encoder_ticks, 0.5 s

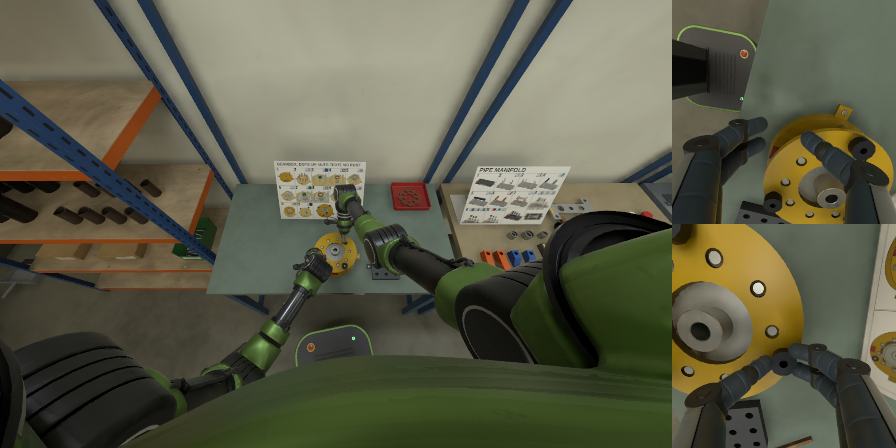R joints -8 32 37 12 -107 18, 552 -134 905, 1 -1 -100, 98 -19 2, 16, tips 0 -19 144, 12 13 145, -12 15 146. L joints -41 -7 93 -32 -60 -125, 406 9 919, 0 0 -100, 100 8 0, 34, tips 0 26 145, 12 -25 147, -12 -26 146. Torso joints 839. Base. Head -11 60. Camera 99 -12 1827, 49 -9 -87, -19 -98 0
1957,2418,2471,2183,833,2258,16,0,-19,144,12,13,145,-12,15,146,1583,1974,3101,1682,1370,628,34,0,26,145,12,-25,147,-12,-26,146,839,0,0,2048,1927,2732

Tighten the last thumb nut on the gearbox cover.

2029,2230,2768,2510,1132,3006,1,0,12,127,12,-12,133,-12,-11,133,1582,1974,3101,1681,1370,628,34,0,26,145,12,-25,147,-12,-25,146,839,0,0,2048,1927,2732
